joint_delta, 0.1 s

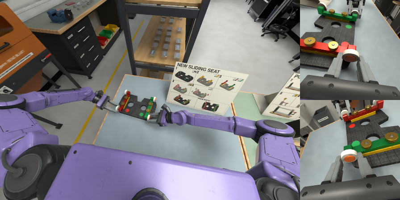R joints 67 43 72 113 100 11 -40, 367 48 40, 4 87 -50, 98 -14 -15, 38. L joints 95 70 40 88 8 -76 73, 402 300 40, -12 -86 -50, -99 14 0, 38. Torso joints 825. Base. Head 9 58. Camera 118 11 676, 52 8 -85, 16 -99 0

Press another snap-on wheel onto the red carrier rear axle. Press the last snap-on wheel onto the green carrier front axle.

R491507505503504496493521 L496499502493509491497522 B500500500
